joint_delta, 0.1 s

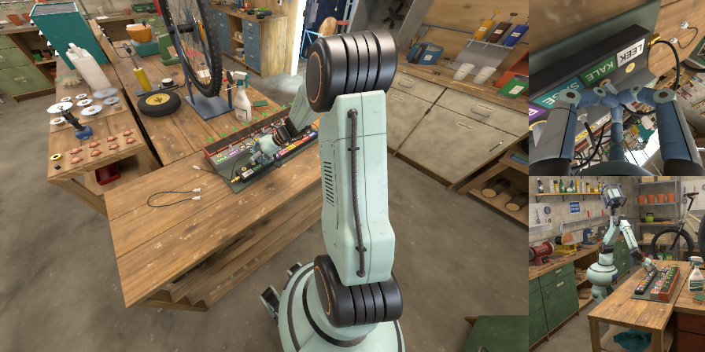R joints 31 28 109 67 51 -130, 499 -116 956, 45 50 -74, 49 55 67, 1, tips 0 -6 128, 9 4 132, -8 5 132. Torso joints 268. Base. Camera 33 165 1511, 50 -37 -78, -60 -80 0

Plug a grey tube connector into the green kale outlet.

R498519497511491485499t500505496i485492488m514492488 B500500500
